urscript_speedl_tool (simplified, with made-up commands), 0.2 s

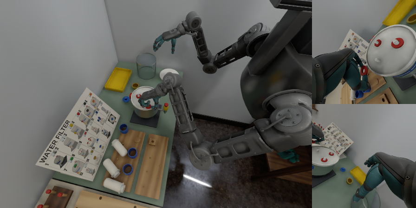R 69 524 761, -25 97 -4, -95 -25 -16, 96, tips 15 -12 123, 21 106 124, 4 106 125, -13 107 122. L -23 656 422, -8 94 -34, 98 1 -20, 16, tips 16 -24 107, 18 -67 108, 7 -43 68, -10 -41 60. Base. Camera 1638, 3 82 57, 100 -3 0

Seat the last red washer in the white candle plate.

right: speedl(in_tool([0.000, 0.000, 0.000, 0.00, 0.00, 0.00]), a=5)
right: rq_move(0)
right: set_thumb([0.000, 0.000, 0.000])
right: set_index([0.000, 0.000, 0.000])
right: set_middle([0.000, 0.000, 0.000])
right: set_ring([0.000, 0.000, 0.000])
left: speedl(in_tool([0.132, -0.044, -0.054, -0.02, -0.12, -0.02]), a=5)
left: rq_move(219)
left: set_thumb([0.000, 0.000, 0.000])
left: set_index([0.000, 0.000, 0.000])
left: set_middle([0.000, 0.000, 0.000])
left: set_ring([0.000, 0.000, 0.000])
set_base([0.000, 0.000, 0.00])
